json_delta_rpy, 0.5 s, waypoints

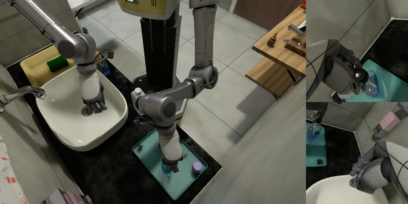R 586 10 247, -1 0 -100, 90 43 0, 3, tips 17 41 134, 26 60 135, 7 60 135, -11 44 72. L 672 310 155, 0 0 -100, -77 -64 0, 30, tips 15 -27 134, 26 -74 135, 6 -73 135, -11 -47 60. Base. Camera 844 350 856, -47 -22 -85, -36 93 -4

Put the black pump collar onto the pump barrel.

{"right": {"position": {"x": -0.1, "y": 0.0, "z": 0.0}, "thumb": {"thumb_x": 0.2, "thumb_y": -0.2, "thumb_z": 0.5}, "middle": {"middle_x": -0.1, "middle_y": 0.1, "middle_z": -0.1}, "ring": {"ring_x": 0.0, "ring_y": 0.0, "ring_z": 0.2}}, "left": {"position": {"x": -0.4, "y": 0.0, "z": -10.4}, "grip": 0.14, "thumb": {"thumb_x": -1.0, "thumb_y": -22.0, "thumb_z": -6.0}, "index": {"index_x": -2.0, "index_y": 13.0, "index_z": -4.0}, "middle": {"middle_x": 0.0, "middle_y": 7.3, "middle_z": -2.3}, "ring": {"ring_x": 0.0, "ring_y": 0.7, "ring_z": 0.3}}}
